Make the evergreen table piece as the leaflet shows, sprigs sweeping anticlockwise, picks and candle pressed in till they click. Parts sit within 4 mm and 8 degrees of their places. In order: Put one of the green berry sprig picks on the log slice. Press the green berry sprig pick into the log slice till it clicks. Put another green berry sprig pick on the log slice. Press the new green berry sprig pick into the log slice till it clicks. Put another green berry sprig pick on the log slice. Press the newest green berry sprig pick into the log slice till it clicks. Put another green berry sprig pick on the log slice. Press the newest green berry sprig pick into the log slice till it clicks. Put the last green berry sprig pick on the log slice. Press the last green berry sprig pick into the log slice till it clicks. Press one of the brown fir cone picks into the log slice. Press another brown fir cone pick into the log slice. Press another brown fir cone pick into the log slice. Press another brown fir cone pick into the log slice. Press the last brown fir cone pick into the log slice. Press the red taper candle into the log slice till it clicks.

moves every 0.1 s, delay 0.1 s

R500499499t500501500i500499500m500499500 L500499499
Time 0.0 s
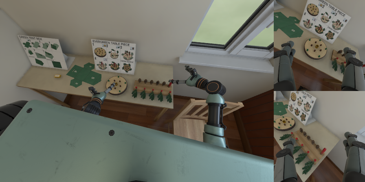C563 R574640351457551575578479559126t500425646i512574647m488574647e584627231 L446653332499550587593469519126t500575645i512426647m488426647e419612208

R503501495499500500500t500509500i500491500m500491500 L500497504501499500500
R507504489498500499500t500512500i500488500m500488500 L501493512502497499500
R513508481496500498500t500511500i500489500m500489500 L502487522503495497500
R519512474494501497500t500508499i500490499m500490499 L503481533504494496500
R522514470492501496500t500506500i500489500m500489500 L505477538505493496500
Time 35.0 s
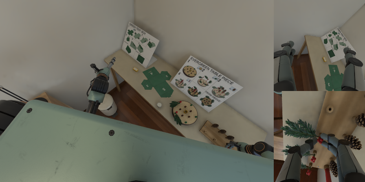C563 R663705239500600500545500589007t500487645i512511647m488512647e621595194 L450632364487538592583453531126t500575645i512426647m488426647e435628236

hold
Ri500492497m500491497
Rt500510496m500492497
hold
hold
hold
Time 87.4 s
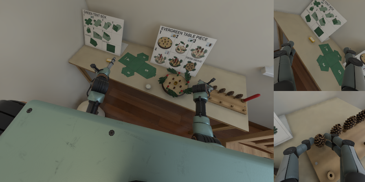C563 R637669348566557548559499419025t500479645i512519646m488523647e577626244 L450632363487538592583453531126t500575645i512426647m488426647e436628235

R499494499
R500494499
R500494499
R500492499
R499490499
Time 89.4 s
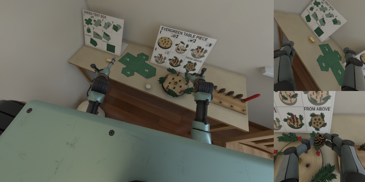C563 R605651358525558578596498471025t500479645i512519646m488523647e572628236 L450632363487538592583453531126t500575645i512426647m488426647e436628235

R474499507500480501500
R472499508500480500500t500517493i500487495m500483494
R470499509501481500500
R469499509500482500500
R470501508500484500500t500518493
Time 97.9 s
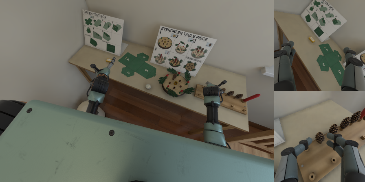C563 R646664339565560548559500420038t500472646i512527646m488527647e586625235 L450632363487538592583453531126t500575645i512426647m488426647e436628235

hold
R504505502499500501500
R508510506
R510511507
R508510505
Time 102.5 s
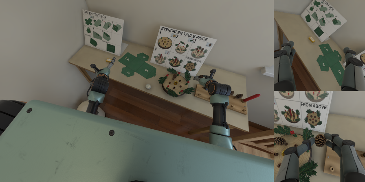C563 R615651353513562577599495487024t500481645i512520646m488524647e589625231 L450632363487538592583453531126t500575645i512426647m488426647e436628235

R476499507500481500500
R475499508500481501500
R474499508500481501500
R472500508500481500500
R471501508500483500500
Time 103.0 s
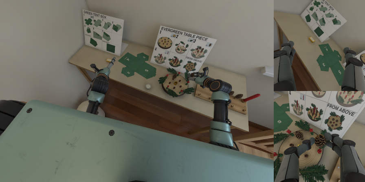C563 R601651358485562577597496522024t500481645i512520646m488524647e590624235 L450632363487538592583453531126t500575645i512426647m488426647e436628235

R475508507500489500500
R482515505500495500500
R490518502
R496518500
R500512499
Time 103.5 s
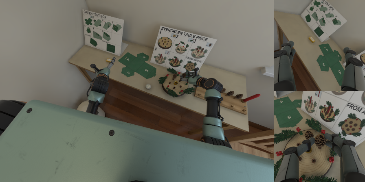C563 R591658361474562574593496536024t500481645i512520646m488524647e585624241 L450632363487538592583453531126t500575645i512426647m488426647e436628235

hold
hold
hold
R499501499
R498505499499500500500
R499506499
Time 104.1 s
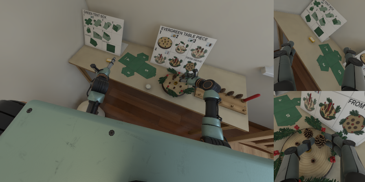C563 R591661361474562574593496536024t500481645i512520646m488524647e584625241 L450632363487538592583453531126t500575645i512426647m488426647e436628235

R500505499
R500505499
R499506499
hold
hold
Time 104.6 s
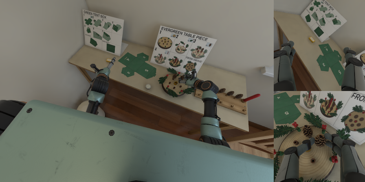C563 R591665361474563573593496536024t500481645i512520646m488524647e583625241 L450632363487538592583453531126t500575645i512426647m488426647e436628235

hold
R500499499
Rt500521491i500483494m500479492
R500501499t500530485i500476490m500472488
R500502499t500531484i500475490m500471488
R499504499i500475489
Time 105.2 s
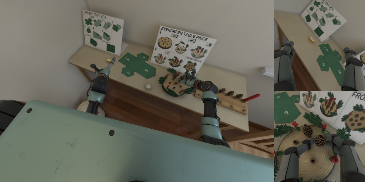C563 R591665361474563573593496536023t500481645i512519646m488523646e583625241 L450632363487538592583453531126t500575645i512426647m488426647e436628235

R499506499t500531483m500471488
R499507499
R500509498
R500512498
R500513499
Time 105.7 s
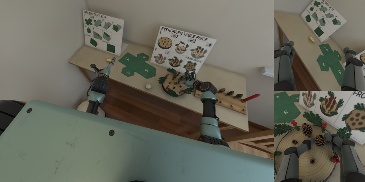C563 R591667361474562574593495536023t500481645i512519645m488523646e583625242 L450632364488538592583453531126t500575645i512426647m488426647e436628236

R500513498t500532482i500476490m500472489
hold
hold
R500505498
R500498498t500525488i500482493m500479493
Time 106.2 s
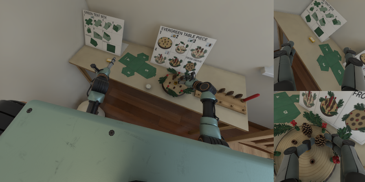C563 R591667362475561575593495536023t500481644i512519646m488523646e584625243 L450632364488538592583453531126t500575645i512426647m488426647e436628236

R500497499t500509497i500493498m500492498
Rt500499500i500501500m500501500
Rt500498500i500502500m500502500
Rt500498500i500503500m500503500
Rt500497500i500503500m500503500
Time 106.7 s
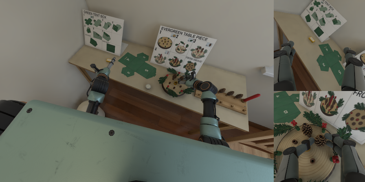C563 R591666361474563574593496536028t500478645i512521646m488526647e583625241 L450632363487538592583453531126t500575645i512426647m488426647e436628235

Ri500503500
Rt500497500i500503500m500501500
Rt500497500i500503500m500499500
Rt500497500m500499500
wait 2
Rt500499500
Ri500501501
hold
R500497498
R501488496
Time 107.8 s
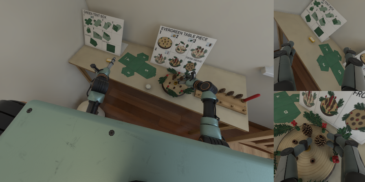C563 R591666361474563573593496536038t500472645i512527647m488527647e583625241 L450632363487538592583453531126t500575645i512426647m488426647e436628235

R502479493
R506469488500503500500
R510466485500507501500
R519473484501512501500
R527485483501516501500
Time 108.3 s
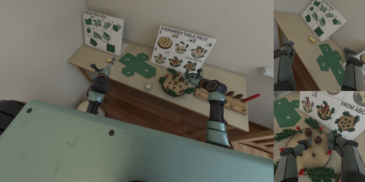C563 R595653355480563575596497529038t500472645i512527647m488527647e587625236 L450632363488538592583453531126t500575645i512426647m488426647e436628235

R529494485501518501500
R528498486501519500500
R526499487502518500500
R526499488502518500500
R525499489501519500500
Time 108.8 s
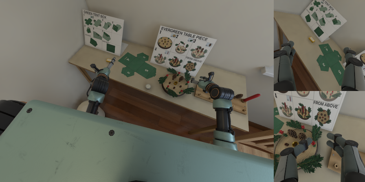C563 R611650348505561579600498495038t500472645i512527647m488527647e592624225 L450632363488538592583453531126t500575645i512426647m488426647e436628235

R524500489501519501500
R523500489502518501500
R524499489502518500500
R524499489501519499500
R524499488501519499500
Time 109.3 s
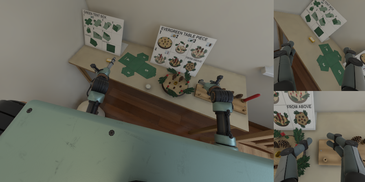C563 R625650342532559574592499461038t500472645i512527647m488527647e592624221 L450632363487538592583453531126t500575645i512426647m488426647e436628235

R525499488501519500500
R527499488501519500500
R528499488502518500500
R529500487502518499500
R528502488501516499500
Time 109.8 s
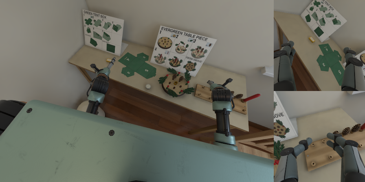C563 R641650336555557560574500432038t500472645i512527647m488527647e592624223 L450632363487538592583453531126t500575645i512426647m488426647e436628235

R526504490500514499500
R523508493500510500500
R520513496500505500500
R517517498
R513519500501501500500
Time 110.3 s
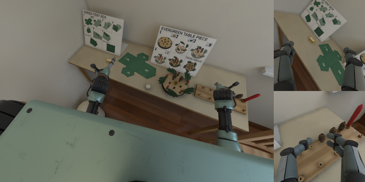C563 R655656332566556549560500420038t500472645i512527647m488527647e595623226 L450632363488538592583453531126t500575645i512426647m488426647e436628235

R509519502
R505517503
R502509502
R500502500
hold
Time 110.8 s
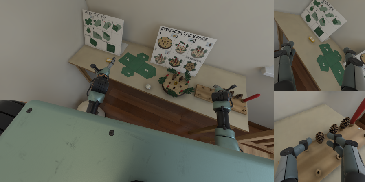C563 R658664333566556549559501419038t500472645i512527647m488527647e595623229 L450632363487538592583453531126t500575645i512426647m488426647e436628235

hold
hold
R505504502499500499500
R509509506
R510511507
R509510506
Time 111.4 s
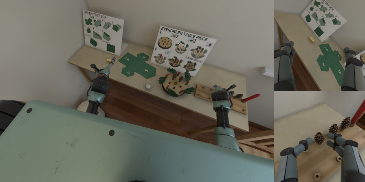C563 R661666334567556549559500419038t500472645i512527647m488527647e595622232 L450632363487538592583453531126t500575645i512426647m488426647e436628235

R505506503
hold
hold
Rt500503501i500495500m500496500
Rt500504501i500494500m500495500
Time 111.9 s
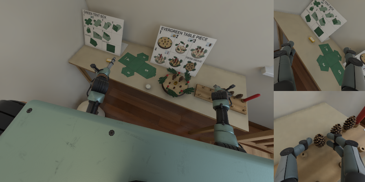C563 R663669336567556549559500419038t500472645i512527647m488527647e595622235 L450632363487538592583453531126t500575645i512426647m488426647e436628235

Rt500504500i500494500m500495500
Rt500506500i500494500m500495500
Rt500503500i500494500m500499500
Rt500501500i500494500
Rt500505499i500497499m500496499
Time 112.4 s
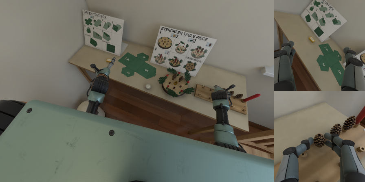C563 R663669336567556549559500419028t500477646i512520647m488523647e595622235 L450632363487538592583453531126t500575645i512426647m488426647e436628235

Rt500513496i500492497m500490497
Rt500516494i500490496m500488496
Ri500490496
Rt500515494i500489496m500487496
Rm500486496
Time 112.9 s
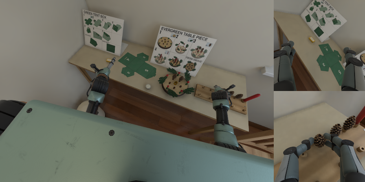C563 R663670336567556549559500419025t500479645i512519647m488522647e595622235 L450632363487538592583453531126t500575645i512426647m488426647e436628235

Rt500515495i500488496
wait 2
R500498500499500500500t500516494i500487496m500485496
R500497500498500500500t500517493i500487495
R499495500m500485495
R499494500499500500500t500518493m500484495
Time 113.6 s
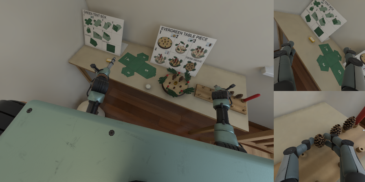C563 R663669336567557548559498419024t500479645i512518647m488522647e595622235 L450632363487538592583453531126t500575645i512426647m488426647e436628235

R499493500i500486495
R500492500
R500492500
R499490499t500520492i500485494m500482494
R499484499
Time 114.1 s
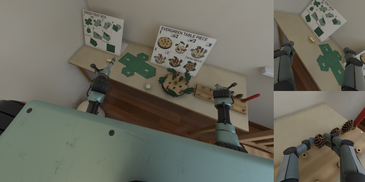C563 R663666337567558547559498419024t500479645i512518647m488522647e596621235 L450632363487538592583453531126t500575645i512426647m488426647e436628235

R498477499
R494472500
R488473500500499500500
R481479500500496500500
R473486501500492500500
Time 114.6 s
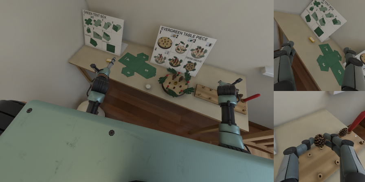C563 R659653337566557548560498420024t500479645i512518647m488522647e598621233 L450632363487538592583453531126t500575645i512426647m488426647e435628235

R463493502500488500500
R455497503500484500500
R455499503500482500500
R457499502501481500500
R459499502501481500500
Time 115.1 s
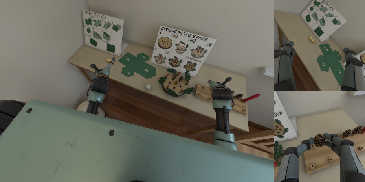C563 R638651339551558564579497439024t500479645i512518647m488522647e592624225 L450632363487538592583453531126t500575645i512426647m488426647e436628235

R461499502500482500500
R462499503500482501500
R462499503500481501500
R463500502500481500500
R463499502500481500500
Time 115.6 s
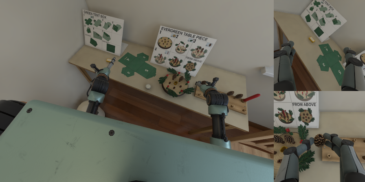C563 R616651341526558578595498470024t500479645i512518647m488522647e588626218 L450632363487538592583453531126t500575645i512426647m488426647e436628235

R460499502500481500500
R459499503500481500500
R456499504500481501500
R455499504500482501500
R460500503500485500500
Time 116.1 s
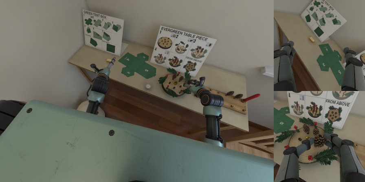C563 R592651343497558582600498505024t500479645i512518647m488522647e581627217 L450632364487538592583453531126t500575645i512426647m488426647e436628235

R465502503500488500500
R474509502500494500500
R483516500500498500500
R491519499
R497517499
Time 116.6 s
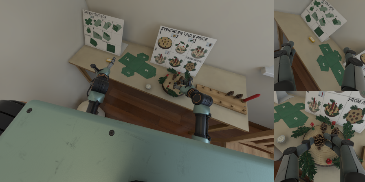C563 R577657344486558580598498519024t500479645i512518647m488522647e569630220 L450632363487538592583453531126t500575645i512426647m488426647e436628235

R500510499
R501503499
hold
hold
R499502499499500500500
R499505500
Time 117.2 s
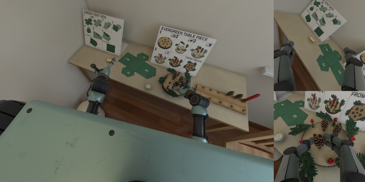C563 R577661344485558580598498519024t500479645i512518647m488522647e568630220 L450632363487538592583453531126t500575645i512426647m488426647e436628235

R500506500
R500505499
R500505499
R500505499
R500503499
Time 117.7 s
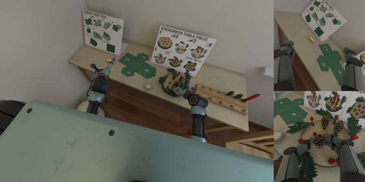C563 R577664344485559580598498519024t500479645i512518647m488522647e567630220 L450632363487538592583453531126t500575645i512426647m488426647e436628235

hold
hold
hold
R499501499t500528487i500478491m500475490
R499503499t500532483i500474488m500471487
R500505499t500533483
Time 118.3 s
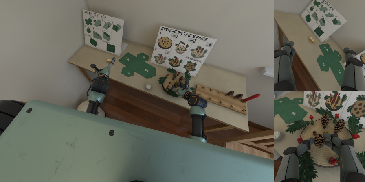C563 R577665344485559580598498519024t500479645i512518646m488522647e567630220 L450632364487538592583453531126t500575645i512426647m488426647e436628235

R500505499m500471487
R500507499
R500510499
R500513499
R500514499
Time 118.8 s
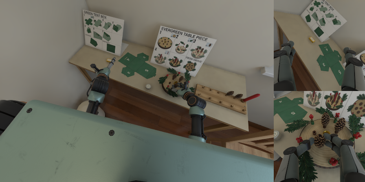C563 R577667345486557581598498519023t500479645i512518646m488522646e568630221 L450632364488538592583453531126t500575645i512426647m488426647e436628236

R500515498t500533482i500474488m500472489
hold
hold
R500506499
R500499499t500526488i500480492m500479492
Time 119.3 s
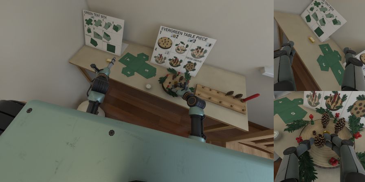C563 R577667345486557581598497519023t500480645i512518646m488522646e568630221 L450632364488538592583453531126t500575645i512426647m488426647e437628237

R500498499t500509497i500493498m500492498
R500498499t500499500i500501500m500501500
Rt500498500i500502500m500502500
Rt500498500i500503500m500503500
Rt500497500i500504500m500503500
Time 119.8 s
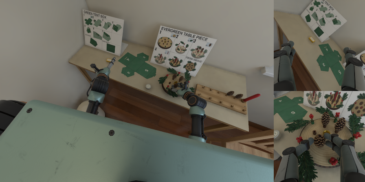C563 R577666344486559580598498519028t500477645i512520647m488524647e567630220 L450632364488538592583453531126t500575645i512426647m488426647e436628236

Rt500495500i500508500m500504500
Rt500496500i500506500m500502500
Rt500498500
hold
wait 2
R501489496
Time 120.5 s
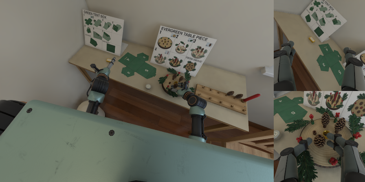C563 R577666344485558580598498519038t500472645i512527647m488527647e567630220 L450632363487538592583453531126t500575645i512426647m488426647e436628235

R502478492
R504469489500501500500
R510466487500504500500
R523474487500508500500
R536485489500512500500
